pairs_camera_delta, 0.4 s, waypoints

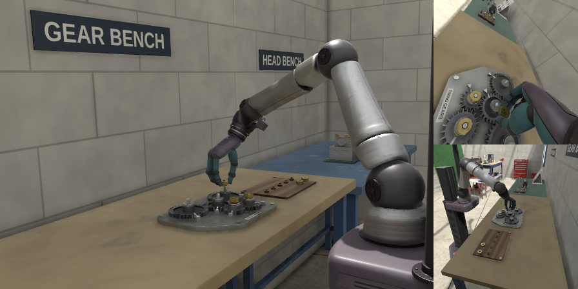R 22 110 1316, 4 99 14, -89 10 -44, 20, tips 15 28 124, 21 62 126, 4 63 125, -12 55 122, -27 58 110. Base. Camera 1241, -3 -99 -14

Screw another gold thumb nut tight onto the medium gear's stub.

position x=-20 y=+13 z=-18 rotation rx=-0.1 ry=-1.8 rz=+0.2 grip=-14 thumb thumb_x=+2 thumb_y=+16 thumb_z=-4 index index_x=-1 index_y=-11 index_z=-4 middle middle_x=+0 middle_y=-5 middle_z=-2 ring ring_x=+0 ring_y=+0 ring_z=+0 little little_x=+0 little_y=+0 little_z=+0 | base forward=+0 left=+0 turn_left=+0.0
